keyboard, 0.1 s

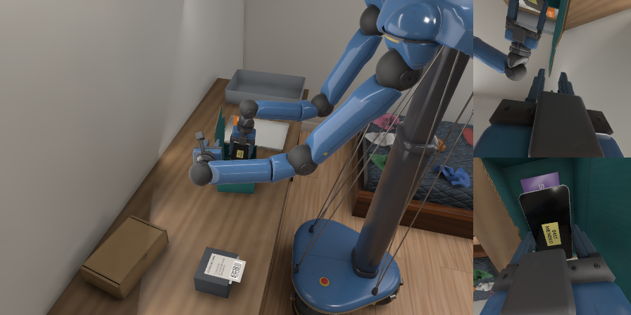R 21 894 1146, -13 99 1, -99 -14 9, 73. L -84 734 996, 10 21 97, -100 3 9, 29. Base. Camera 1004, 0 63 78, 100 -1 0

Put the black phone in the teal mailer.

R> a1 f19 s4 l2 x4
